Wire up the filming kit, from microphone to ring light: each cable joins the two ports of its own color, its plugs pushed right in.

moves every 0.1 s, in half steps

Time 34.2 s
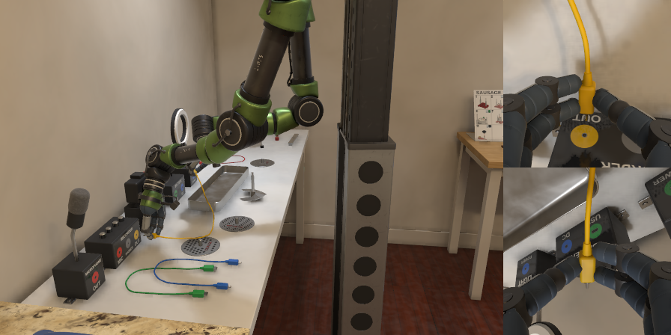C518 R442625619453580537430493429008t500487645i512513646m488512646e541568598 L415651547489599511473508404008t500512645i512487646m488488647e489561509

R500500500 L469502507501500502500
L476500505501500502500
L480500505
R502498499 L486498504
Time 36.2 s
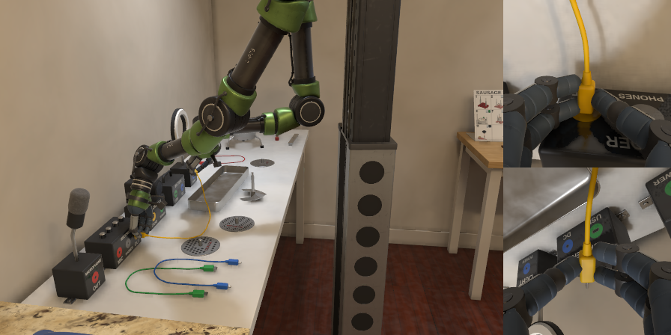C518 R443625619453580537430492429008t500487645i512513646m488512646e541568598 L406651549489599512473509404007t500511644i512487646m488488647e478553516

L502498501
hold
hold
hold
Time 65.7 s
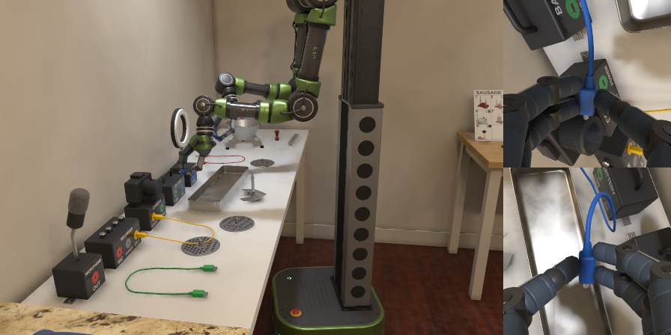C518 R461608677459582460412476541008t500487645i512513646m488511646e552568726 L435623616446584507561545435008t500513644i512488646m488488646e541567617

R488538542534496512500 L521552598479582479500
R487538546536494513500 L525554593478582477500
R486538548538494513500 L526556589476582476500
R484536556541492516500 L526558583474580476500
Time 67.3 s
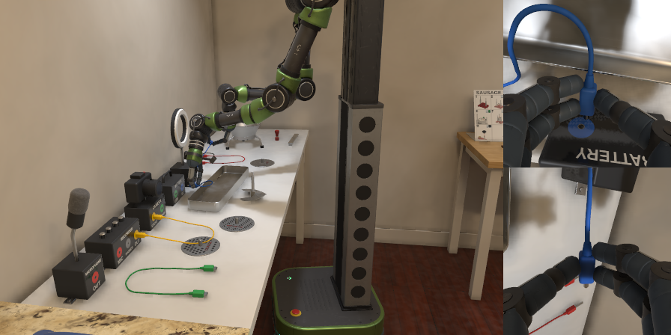C518 R451622709439578515421440488008t500487645i512513646m488511646e553568726 L436649648489599511477509403008t500513644i512488646m488488646e522561629

R502498499
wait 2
L502500499
R503498497 L503500497
Lt500482492m500520490
hold
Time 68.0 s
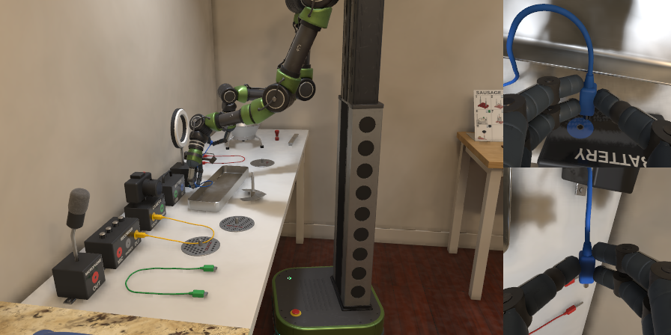C518 R451622709439578515421440488008t500487645i512513646m488511647e553568726 L436649648489599511477509403008t500513644i512488646m488488646e522561629

hold
R502500501
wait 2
L494504505499500502500t500478489i500521490m500521489
L488510511t500477488m500522488
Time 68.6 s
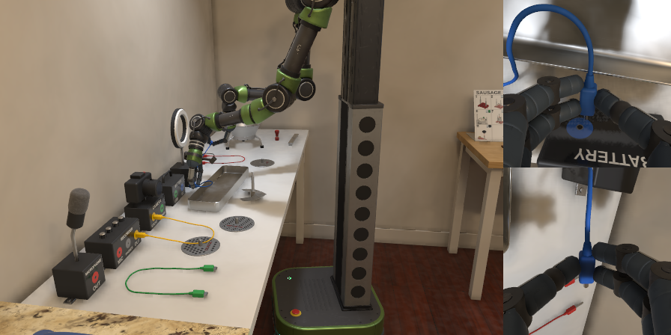C518 R451622709439578515421440488008t500487645i512513646m488511647e553568726 L436649648489599511477509403008t500514645i512488646m488489646e522561629

L481514515497502503500i500521489
L479512515497502503500
L482508511m500522489
L483504508
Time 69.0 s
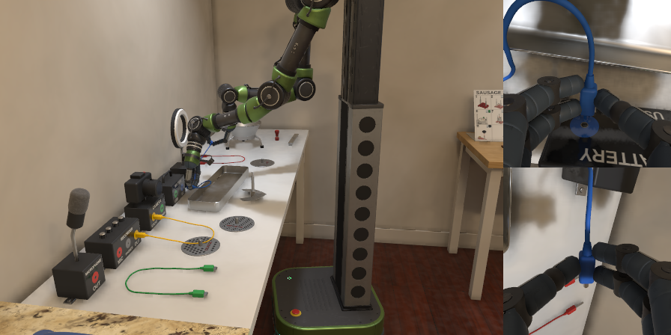C518 R451622709439578515421440488008t500487645i512513646m488511647e553568726 L433651650488599510476507403008t500514645i512489645m488489646e517559632

L486502504
L486500504
L489500503
L489498503
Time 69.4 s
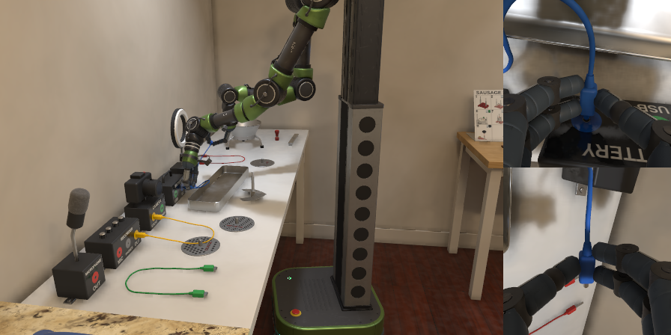C518 R451622709439578515421440488008t500487645i512513646m488511647e553568726 L431651650488599510476507403008t500514645i512489645m488489646e514557633

L489496503
L489496503
L489496501
hold
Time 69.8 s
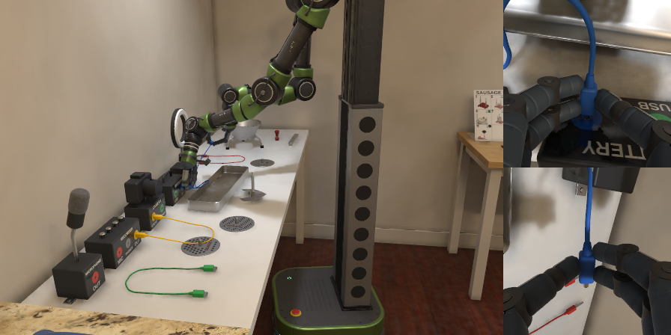C518 R451622709439578515421440488008t500487645i512513646m488511647e553568726 L430651651488599510476507403008t500514645i512489645m488489646e512556634

hold
hold
L482496505t500472485i500524487m500526486
L471494506t500466479i500529483m500530482
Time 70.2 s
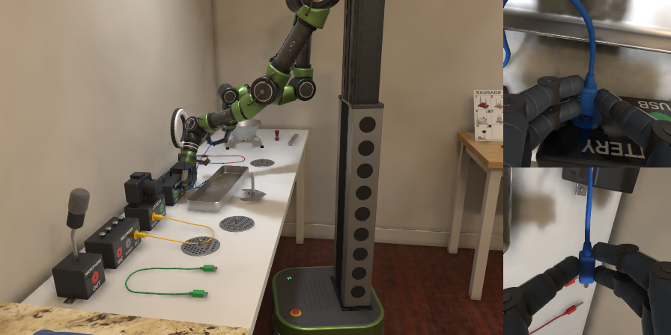C518 R451622709439578515421440488008t500487645i512513646m488511647e553568726 L429652651489599509476507403007t500513645i512489645m488489646e511555634

L464492508t500465478i500530483m500531481
L462490510t500464474i500529484m500530483
L462490510t500464475
L471492506
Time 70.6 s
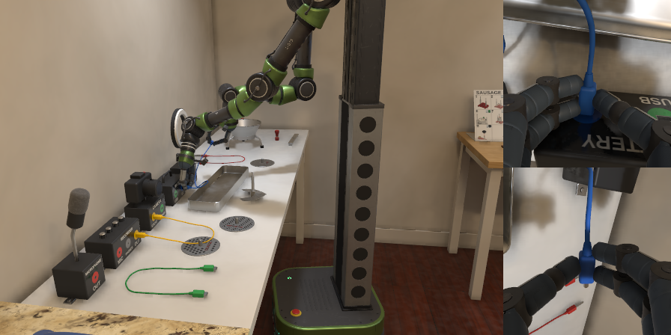C518 R452621709439578515421440488008t500487645i512513646m488511647e553568726 L428652651490599509476506403007t500512644i512488646m488489646e507552635

L486494504
L500496500
L502496501
L502496501
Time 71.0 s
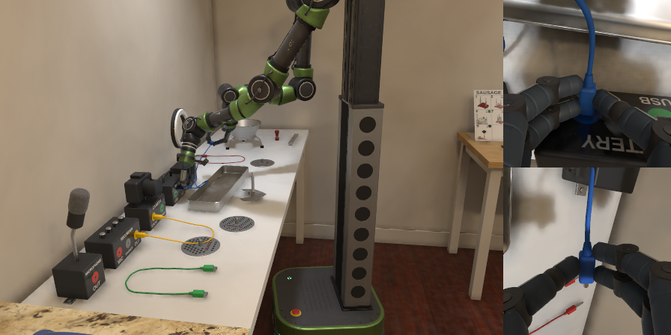C518 R451622709439578515421440488008t500487645i512513646m488511647e553568726 L428652651489599510476507403007t500512644i512488646m488489646e509554635

hold
hold
hold
hold
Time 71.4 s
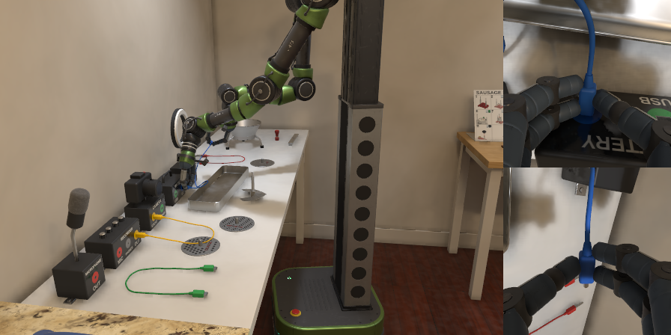C518 R451622709439578515421440488008t500487645i512513646m488511647e553568726 L428652651488599510476507403007t500512644i512488646m488489646e510555634

L500498500t500472483i500523488m500524488
L502498501t500490496i500508497m500509497
Lt500501500i500499500m500499500
Lt500502500i500498500m500498500
R501500498500498500500 L507494498t500503500i500497500m500497500
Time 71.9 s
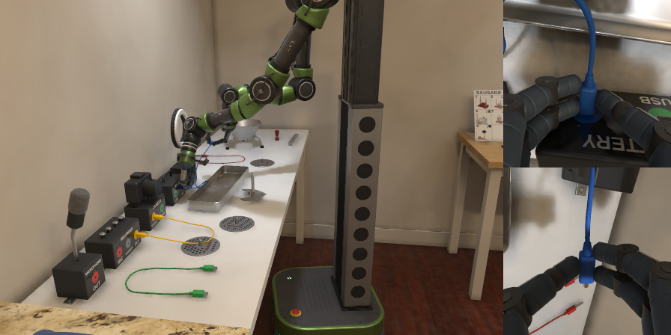C518 R451622709439578515421440488008t500487645i512513646m488511647e553568726 L428651651488599510476507403011t500514644i512487646m488487646e510555634

R500502494502494499500 L514488496t500503500i500496500m500496500
R501506484506482495500 L526474491501496502500t500509500i500491500m500491500
R500512471510468493500 L536462483505490506500t500508501
R500522456514452487500 L546450472510480509500t500506501
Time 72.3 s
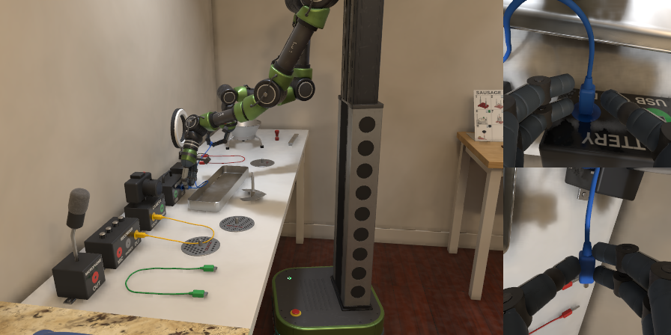C518 R451623707439579512421442481008t500487645i512513646m488511647e553568726 L431649650487599510478507403025t500522644i512479646m488480646e516558632

R501528446517438484500 L551446463514470510500i500497501m500497500
R503536438521430479500 L546446455519460514500
R505538439523426478500 L540450449520452516500m500499500
R505542439524424476500 L529454444524444519500
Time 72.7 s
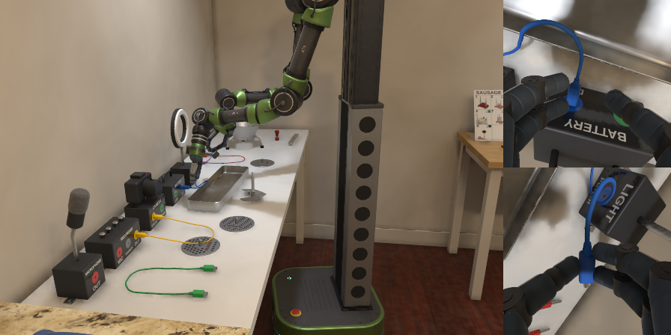C518 R451628698445583501428453449008t500487645i512513646m488511647e548568723 L437641644478596515495514401030t500524645i512476647m488477646e530564625

R508542444524426474500 L522460438525436522500
R509542448524428474500 L514466431525432522500
R509542455522432473500 L509470428524428524500
R507540460522438473500 L504476424522426523500
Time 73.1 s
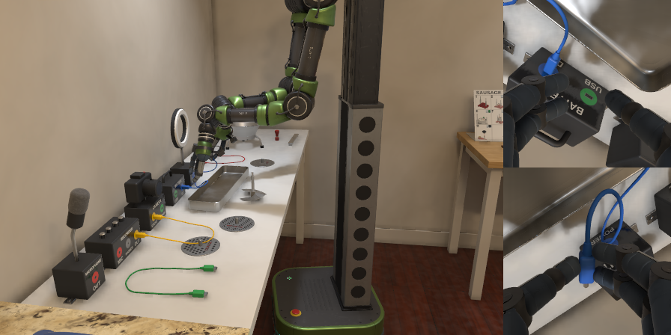C518 R452634691456590494445468423008t500487645i512513646m488511647e542567720 L439635636463591517522527406031t500524645i512476647m488477646e540567620

R503538468522444475500 L502480421522424523500
R500536473519448476500 L501486417520422523500
R494534477519454478500 L502490415520422523500
R489534482516458480500 L505494412519422522500
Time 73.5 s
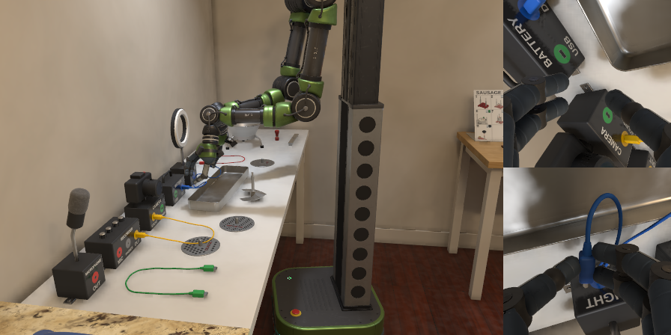C518 R452641685473596493471485406008t500487645i512513646m488511647e535566715 L439632622445583508555543429031t500524645i512476647m488477646e545568617

R482532489516464482500 L506496410517422522500
R473532492513468485500 L509500411515422519500
R465530498510474488500 L513502414513426518500
R464526502507482492500 L512502431511440514500
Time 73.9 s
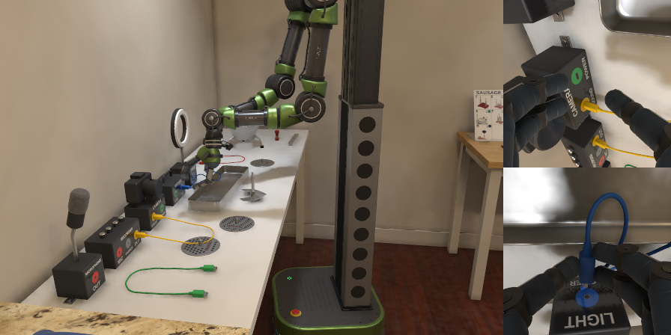C518 R450646683482598496486493401008t500487645i512513646m488511647e527563710 L439632609437578493572554456031t500524645i512476647m488477646e548568616

R465520504 L511502449507456510500
R477512506
R488506505t500516493i500489496 L506500487
hold
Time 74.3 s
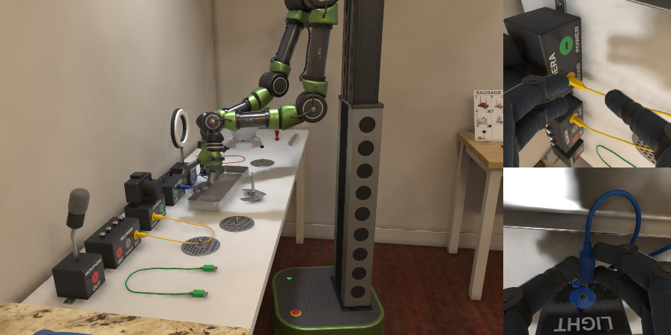C518 R445649684485599497492496400008t500487645i512513646m488511647e521561707 L440632601436575481577559476031t500524645i512476647m488477646e548568616

hold
R502500501500500500500
hold
hold
R494504505t500517492i500487495m500486494
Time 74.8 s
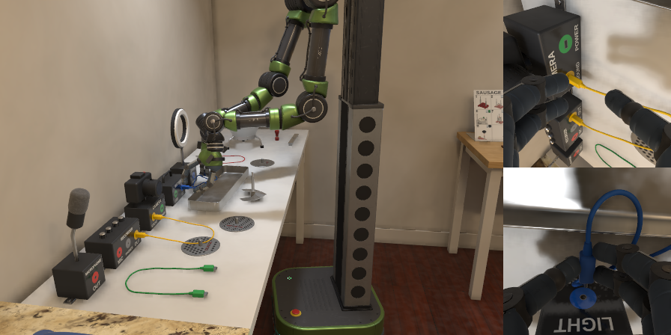C518 R444649684485599497492496400008t500487645i512513646m488511647e521560707 L441632601436575481577560476031t500524645i512476647m488477646e549568616

R488508507501500498500t500519491m500485493
R481510509i500486494
R477508508499498498500m500484493
R479506506
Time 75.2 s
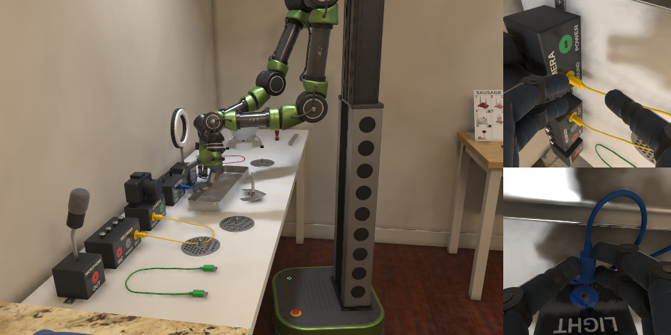C518 R442651685486599497492496400008t500487645i512513646m488511647e518559706 L441632601436575481577560476031t500524645i512476647m488477646e549568616

R482502505
R486500504500500500500
R488500505
R488498505
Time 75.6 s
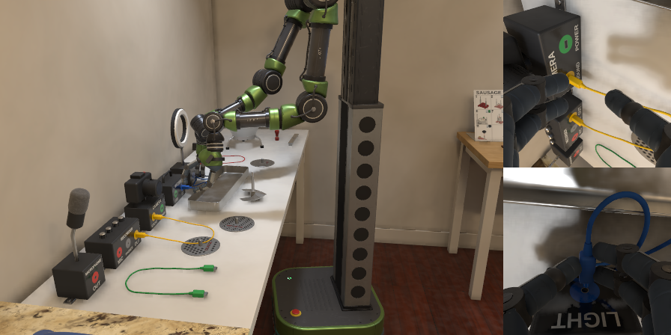C518 R439651685487599497492496400008t500487645i512513646m488511647e514557705 L441632601436575481577559476031t500524645i512476647m488477646e549568616

R486498504
R486498504
R489498503
Rt500520490i500485494m500483492
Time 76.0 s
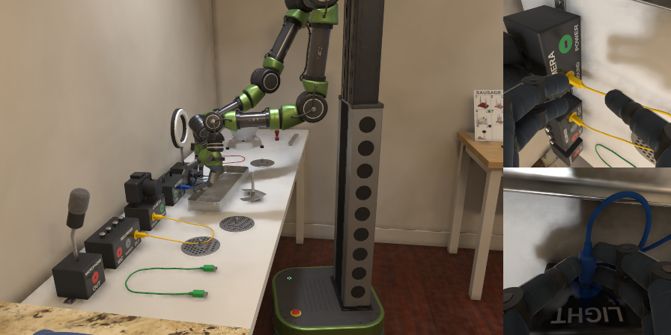C518 R437651686487599497492496400008t500487645i512513646m488511647e512556705 L441632601436575481577560476031t500524645i512476647m488477646e549568616

Rt500522488i500483493m500481491
Rt500525486i500481491m500479490
Rt500526485i500480490m500478489
Rt500525486i500480491
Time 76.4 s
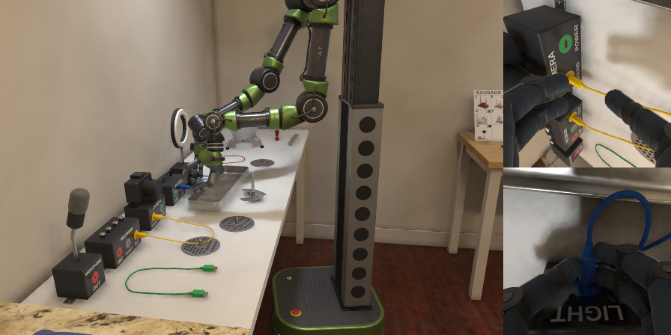C518 R437651686487599497492496400007t500488644i512513646m488511647e512555705 L441632601436575481577560476031t500524645i512476647m488477646e548568616

hold
R493498502t500529483i500476489m500475487
R484496504t500534476i500471484m500470482
R475494507t500535475i500470484m500469482
R467492507
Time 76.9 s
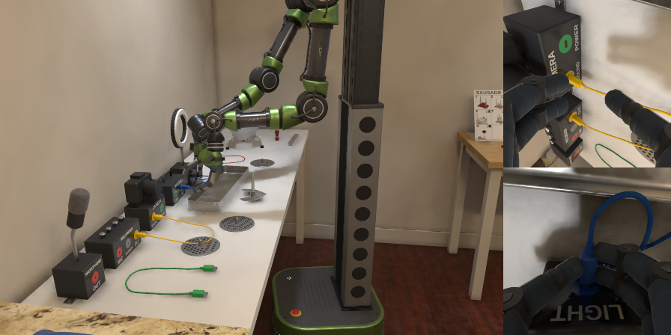C518 R437651686487599497492496400006t500489643i512514646m488512647e510555704 L441632601436575481577560476031t500524645i512476647m488477646e548568616

R464492508
R467492507
R471494506
R485496502
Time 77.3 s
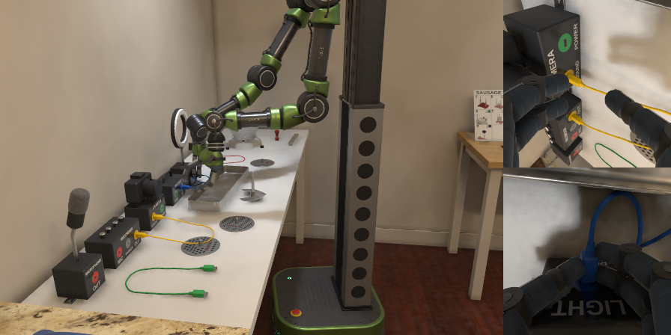C518 R436651687489599497493496400006t500490643i512515646m488512647e507553703 L442632600436574481577560476031t500524645i512476647m488477646e548568616

R501500498
R503500497
hold
R500498500
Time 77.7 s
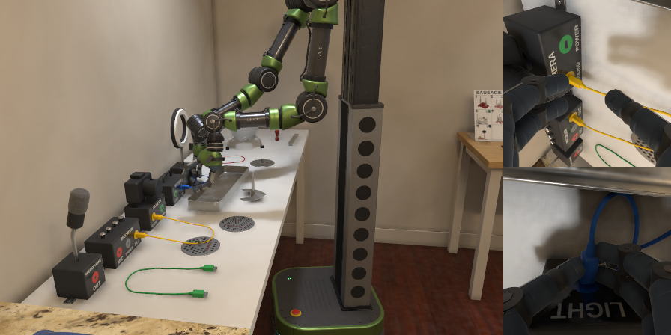C518 R436651686488599497492496400006t500490642i512514646m488512647e510554704 L441632601436575481577560476031t500524645i512476647m488477646e548568616

hold
hold
hold
R500498500t500533478
R502500501t500523486i500478489m500477487
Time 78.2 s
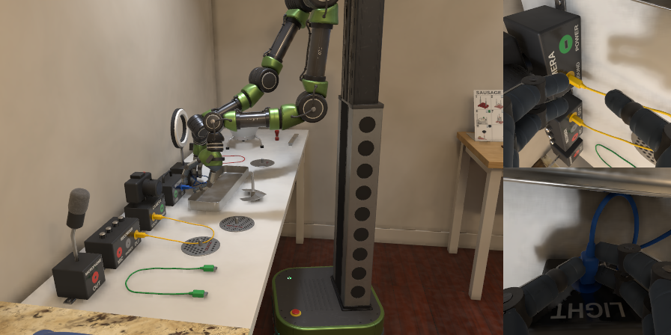C518 R436651686487599497492496400006t500490643i512514646m488512647e511555704 L441632601436575481577559476031t500524645i512476647m488477646e548568616

Rt500503498i500495497m500496496
R502498501t500487502i500508500m500509499
R506492500t500485503i500510501m500512500 L501498502502498501500
R514486496499502502500t500484503i500510501m500513501 L503494503504496501500
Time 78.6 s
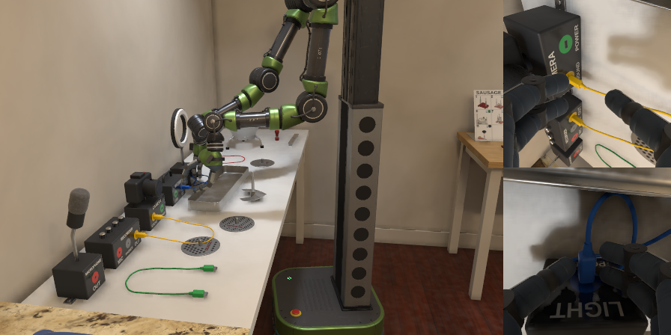C518 R436651686486599497492496400024t500479645i512521646m488520646e511555704 L441632601436575481577560477031t500524645i512476647m488477646e549568616

R530472490496506505500t500492502i500506501m500507501 L505490506509492505500
R545456482491514510500t500498500i500502500m500502500 L506484508513488506500
R558442473481528522500t500502500m500499500 L507478510517484507500
R562436466472542531500i500499500 L506474514521482508500
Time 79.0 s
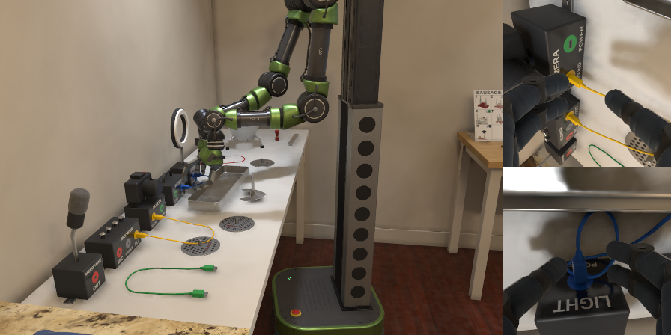C518 R442645683480598493484490402032t500475645i512524646m488524647e521560708 L441630602435574482576563486031t500524645i512476647m488477646e550568616

R556438464464554537500 L504474514521482508500
R546444465460562538500 L504476514519484508500
R533452472458566536500 L503478511517488507500
R524460476457570533500 L504482509515490504500
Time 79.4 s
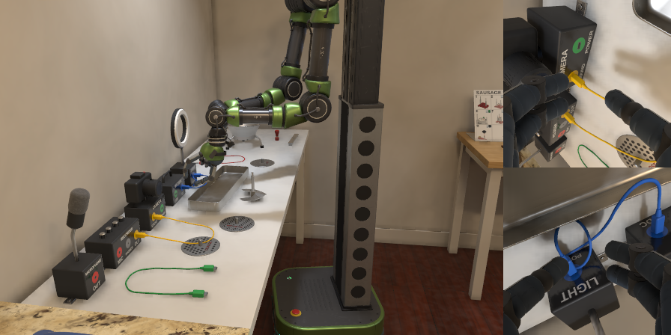C518 R448637678460590485462469413031t500476646i512524646m488524647e537566715 L442627604434573483575566497031t500524645i512476647m488477646e551568616

R520466483457572531500 L504482509513490504500
R518470489459576527500 L506484508513490504500
R518476495458578523500 L506484508512490503500
R521480498459578519500 L506484508512492503500
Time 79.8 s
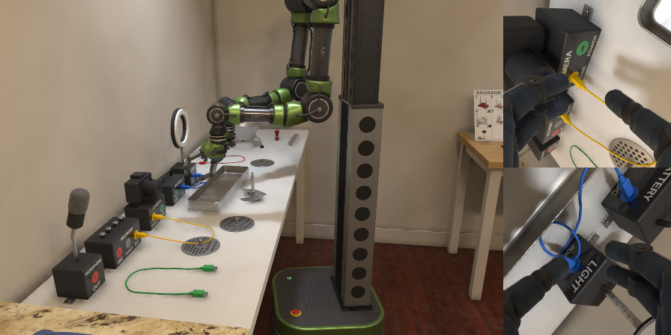C518 R450632675439578487438442447031t500476646i512523646m488524647e545568720 L442624605433573485573568507031t500524645i512476647m488477646e553568616

R524486505458580515500 L504486507510494503500
R525492507459580513500 L504486507510494503500
R528498510460582507500 L502488507508494502500
R530502511463578504500 L503488505508494502500
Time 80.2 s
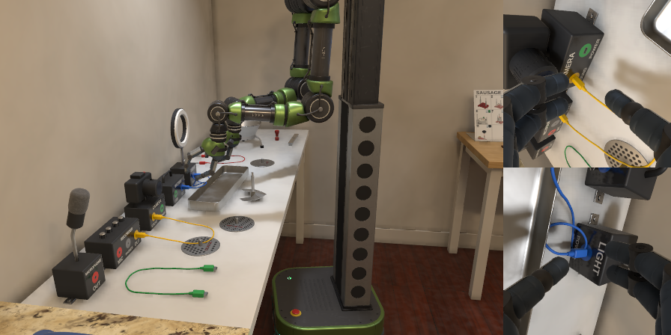C518 R454630677431572499428431490031t500476646i512523646m488524647e550568723 L442623606433573486572568513031t500524645i512476647m488477646e553568616

R529504508470564502500 L503490505506496502500
R523504507477546500500
L503496503502498501500
R508500502492514500500
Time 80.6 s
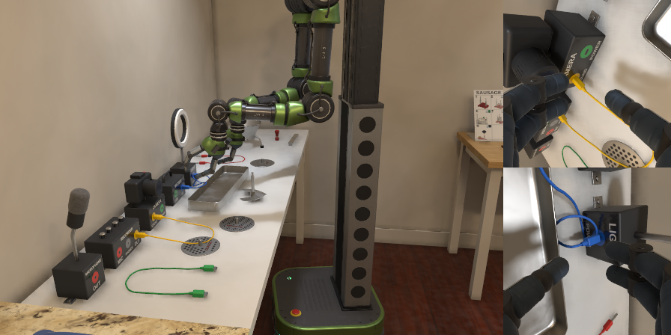C518 R457631678432573508429431516031t500476646i512523646m488524647e553568725 L443622606433573487571568515031t500524645i512476647m488477646e554568616

hold
R502500501500502500500
L502498501
hold
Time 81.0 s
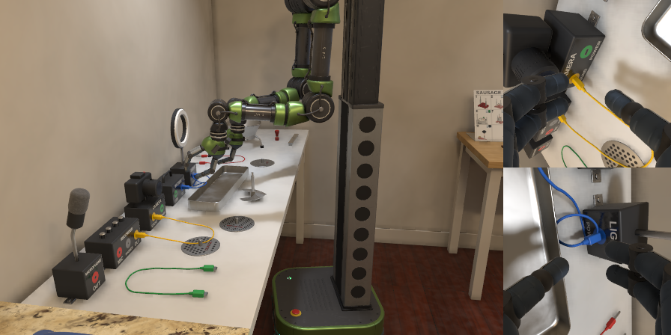C518 R457631678432573509429432517031t500476646i512523646m488524647e553568725 L443622606433573487571568516031t500524645i512476647m488477646e554568616

hold
hold
R501498502
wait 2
B500502500
B501506500
B502513500
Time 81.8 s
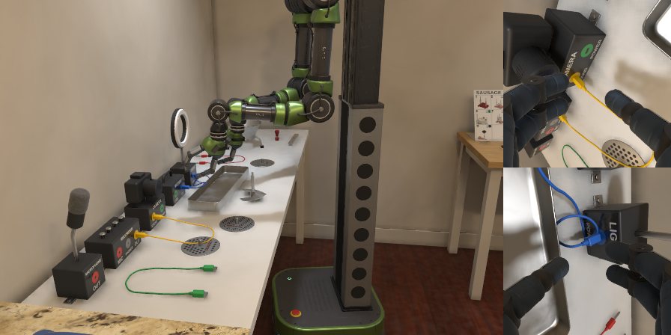C518 R457631677432573509429432517031t500476646i512523646m488524647e553568724 L442621606433573487571568515031t500524645i512476647m488477646e554568615

B503521501
B504529501
B505535501
B507541501
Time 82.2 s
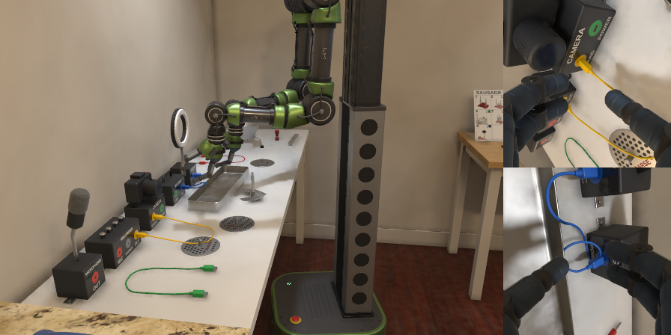C518 R455631664432573508429432517031t500476646i512523646m488524647e551568713 L441622593433573486571568516031t500524645i512476647m488477646e552568604

B507547501
B508552501
B508557501
B510561502
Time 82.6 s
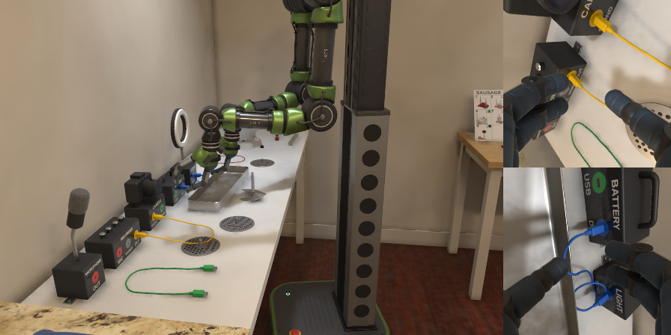C518 R452631642432573508429432517031t500476646i512523646m488524647e548568693 L438622571433573486571568516031t500524645i512476647m488477646e550568583

B510565502
B510567502
R501500498 B510570501
B511571501
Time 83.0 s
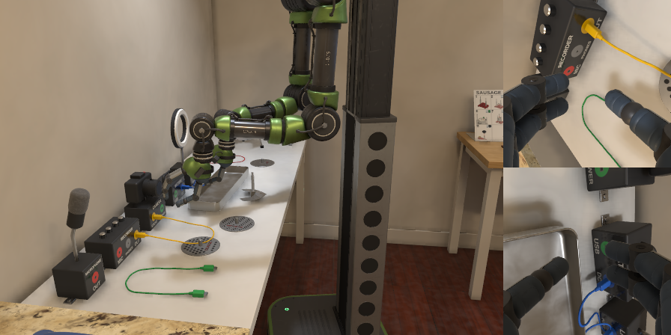C518 R448631613432573508429432516031t500476646i512523646m488524647e544568665 L435622542433573486571568516031t500524645i512476647m488477646e546568556

B511572501
B511571502
B511571502
B510569502
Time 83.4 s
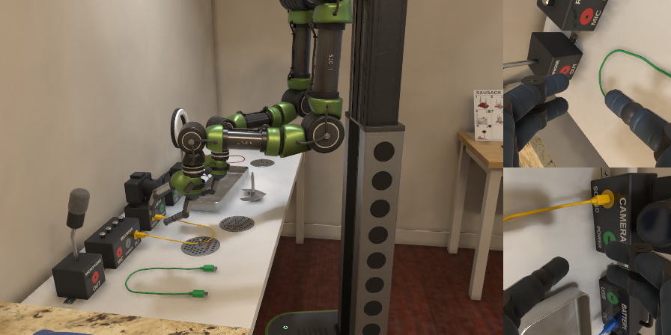C518 R444631583432573508429432516031t500476646i512523646m488524647e540568636 L431622511433573486571568517031t500524645i512476647m488477646e543568526

B510567502
B509563501
B509559501
B508555501
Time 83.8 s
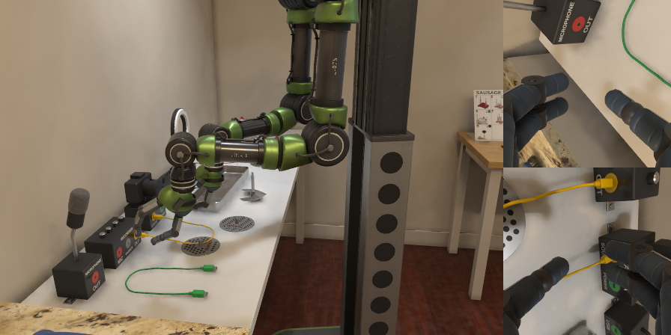C518 R441631557432573508429432515031t500476646i512523646m488524647e537568609 L428622485433573486571568517031t500524645i512476647m488477646e540568500

B508550502
B507545501
B506538501
B505532501
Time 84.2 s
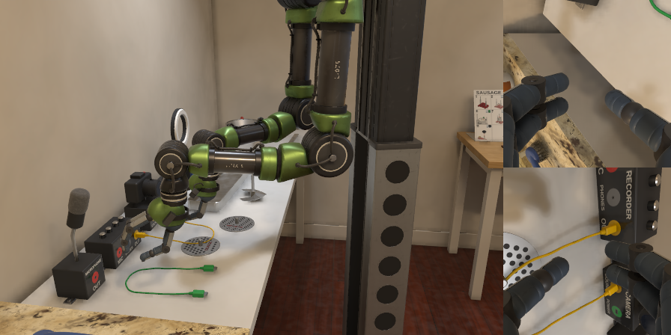C518 R439631539432573507429432515031t500476646i512523646m488524647e534568590 L426622467433573485571568517031t500524645i512476647m488477646e538568481

B504525501
B503518500
B502511500
hold
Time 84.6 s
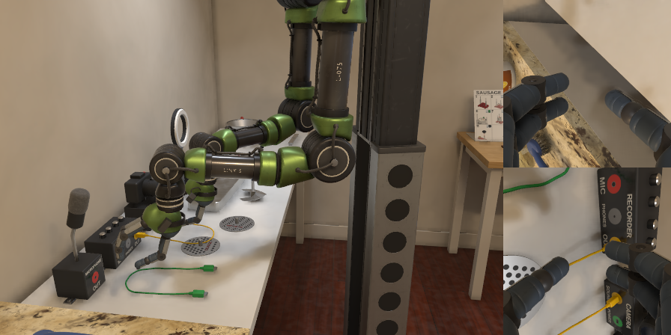C518 R438631532432573507429432515031t500476646i512523646m488524647e533568582 L426622460433573485571568517031t500524645i512476647m488477646e537568472

hold
hold
hold
hold
